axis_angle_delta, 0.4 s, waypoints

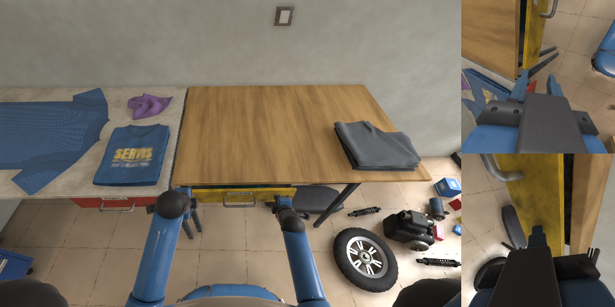R 519 -210 733, 78 0 -62, 62 0 78, 0. L 428 150 881, 44 0 -90, -90 0 -44, 40. Base. Head 0 52. Camera 105 0 1577, 62 0 -78, 0 -100 0

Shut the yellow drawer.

right position: 1.7 -0.1 0.0; rotation: -0.02 -0.99 0.11 0.3
left position: 0.0 0.0 0.0; rotation: 0.21 0.98 0.07 0.9
base: 0.0 -0.1 0.0
head: -0.1 0.0
